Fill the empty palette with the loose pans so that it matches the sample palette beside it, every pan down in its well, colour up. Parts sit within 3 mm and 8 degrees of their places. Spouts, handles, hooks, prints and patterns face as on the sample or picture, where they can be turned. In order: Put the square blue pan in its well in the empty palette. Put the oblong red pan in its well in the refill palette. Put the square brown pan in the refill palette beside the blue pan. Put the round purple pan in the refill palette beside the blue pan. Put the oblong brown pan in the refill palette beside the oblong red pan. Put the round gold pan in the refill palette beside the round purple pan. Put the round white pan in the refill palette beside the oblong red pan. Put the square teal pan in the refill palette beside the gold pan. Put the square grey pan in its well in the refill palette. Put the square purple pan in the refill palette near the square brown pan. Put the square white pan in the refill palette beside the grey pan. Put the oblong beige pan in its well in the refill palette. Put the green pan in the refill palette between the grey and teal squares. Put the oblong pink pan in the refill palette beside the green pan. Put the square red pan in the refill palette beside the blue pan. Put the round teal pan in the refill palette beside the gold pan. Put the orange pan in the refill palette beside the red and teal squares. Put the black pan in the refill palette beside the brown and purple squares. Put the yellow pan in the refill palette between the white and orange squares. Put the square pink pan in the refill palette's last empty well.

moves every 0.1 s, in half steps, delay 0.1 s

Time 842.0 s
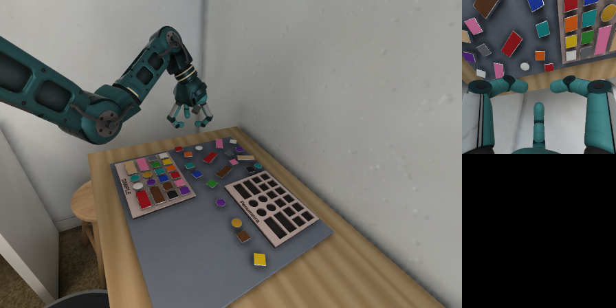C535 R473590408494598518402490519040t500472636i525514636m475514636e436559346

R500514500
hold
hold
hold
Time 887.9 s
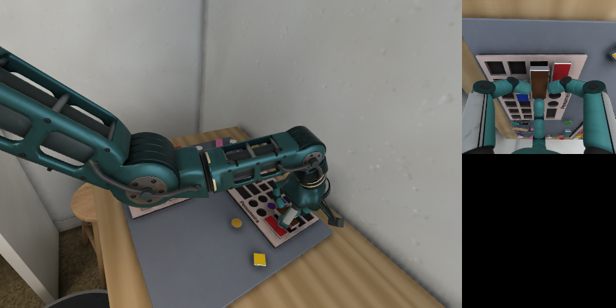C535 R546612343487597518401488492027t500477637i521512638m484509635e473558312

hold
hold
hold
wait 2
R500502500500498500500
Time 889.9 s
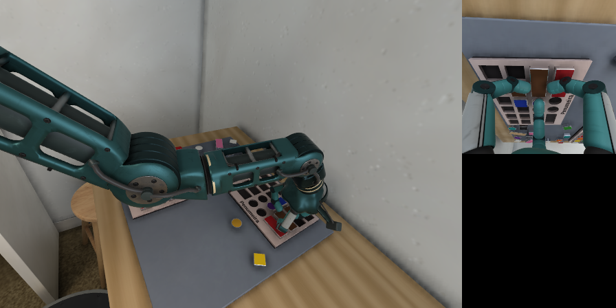C535 R546615343487597518401488490028t500476638i521512637m483510635e473558312

R501488502i501501500m498501501
R501486502t500501499i499500499m498501501
R500488500m498501501
Rm498501501
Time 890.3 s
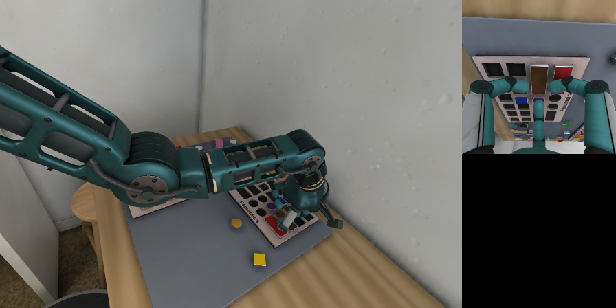C535 R546613343487597518401488490033t500474638i523513637m481511635e473558312

Rt500501499
hold
hold
R484500499500506500500t500497500i502501500m496502500
R465500497500512500500
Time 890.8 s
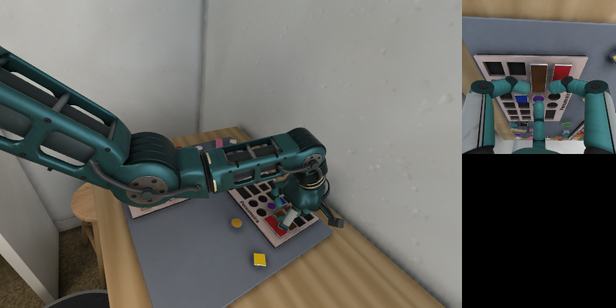C535 R546612343487597518401488490033t500475636i522513637m479512636e473558312

R431500493499520498500i502501500
R403500489496528498500
R386502487496532498500
R390502489497530500500
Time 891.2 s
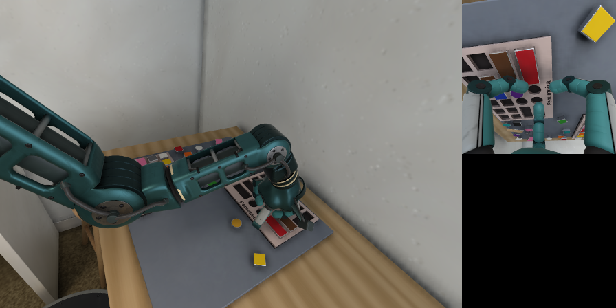C535 R530612341491598518401490507039t500472637i524514637m476514636e460569310

R417506491498524501500
R450510493498516501500
R478512497
R493510500498502501500
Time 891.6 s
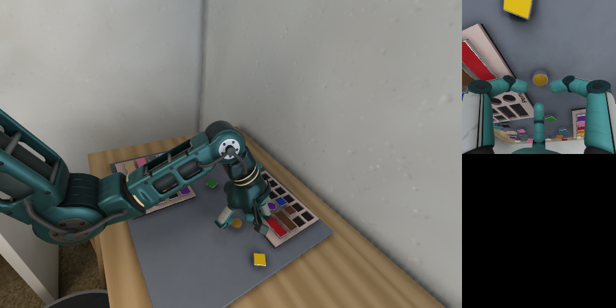C535 R514614339495598519403491523039t500472637i524514637m475514636e444578308

hold
R500502500
hold
hold
hold
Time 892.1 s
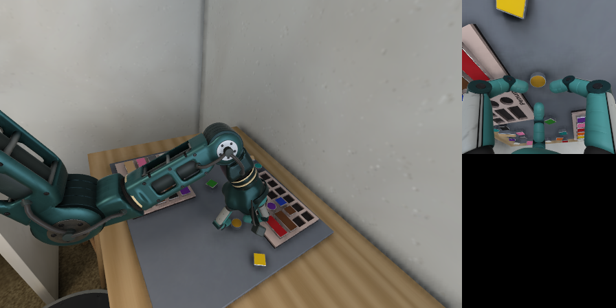C535 R514615339495598518403491523039t500472637i524514637m475514636e443578308

R503510500
R503520500
R500518500
R500508500
